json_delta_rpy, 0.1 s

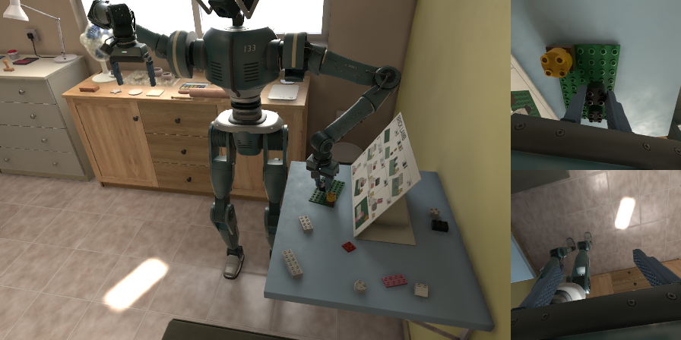R 292 -297 446, 0 0 -100, 0 -100 0, 110. L 250 346 45, -16 7 -99, -46 -89 1, 29. Base. Camera 1309 333 862, -79 -18 -58, -20 98 -4

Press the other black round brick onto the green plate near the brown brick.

{"left": {"position": {"x": 0.8, "y": -0.4, "z": -3.0}, "rotation": {"roll": 0.3, "pitch": -0.7, "yaw": 0.0}, "grip": 0.00}}
